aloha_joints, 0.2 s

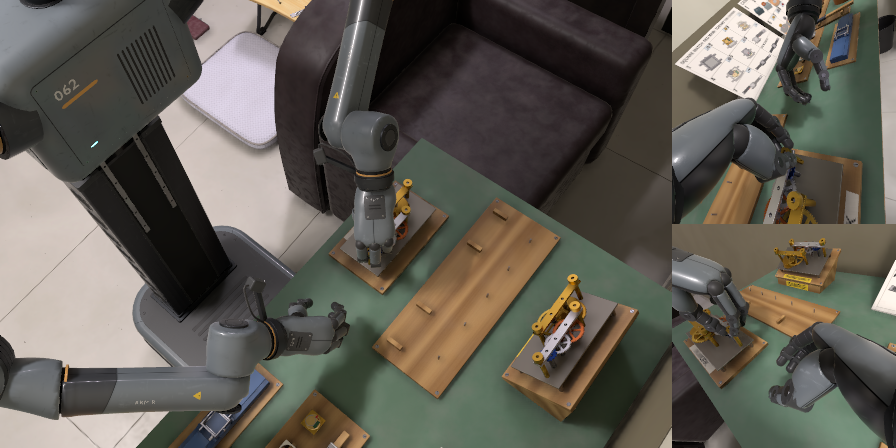R joints 30 46 -63 88 -91 29 -166, 440 19 63, -39 55 -74, 90 41 -16, 30, tips 17 23 123, 26 70 125, 6 70 125, -15 71 121. L joints 33 76 -78 125 24 -25 40, 440 150 88, 3 -3 -100, -68 73 -4, 5, tips 19 -35 122, 24 -57 124, 6 -57 123, -13 -42 57. Torso joints 807. Base. Camera 793 -231 1158, -35 32 -88, 75 65 -7
[0.571, 1.331, -1.353, 2.183, 0.419, -0.444, 0.698, 0.06, 0.019, -0.035, 0.122, 0.024, -0.057, 0.124, 0.006, -0.057, 0.123, -0.013, -0.042, 0.057, 0.530, 0.799, -1.095, 1.541, -1.583, 0.508, -2.903, 0.31, 0.017, 0.023, 0.123, 0.026, 0.070, 0.125, 0.006, 0.070, 0.125, -0.015, 0.071, 0.121, 0.807, 0.000, 0.000, 0.000]

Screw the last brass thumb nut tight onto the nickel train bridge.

[0.579, 1.330, -1.356, 2.180, 0.429, -0.446, 0.692, 0.00, 0.020, -0.066, 0.107, 0.023, -0.039, 0.116, 0.006, -0.042, 0.115, -0.013, -0.041, 0.058, 0.530, 0.798, -1.095, 1.539, -1.581, 0.509, -2.905, 0.31, 0.017, 0.023, 0.123, 0.026, 0.069, 0.125, 0.006, 0.070, 0.125, -0.015, 0.070, 0.121, 0.807, 0.000, 0.000, 0.000]
